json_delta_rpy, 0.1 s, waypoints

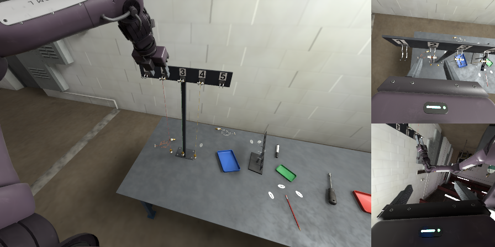R 253 -146 862, 44 90 -7, -86 40 -30, 110. L 645 271 659, 54 0 -84, 0 -100 0, 56. Base. Head 15 42. Camera 135 21 890, 71 20 -67, 26 -96 0

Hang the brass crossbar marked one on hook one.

{"right": {"position": {"x": 0.5, "y": 0.0, "z": -0.1}}, "left": {"position": {"x": 18.0, "y": 2.7, "z": -26.1}, "rotation": {"roll": 0.0, "pitch": -0.2, "yaw": -0.3}, "grip": 0.38}}
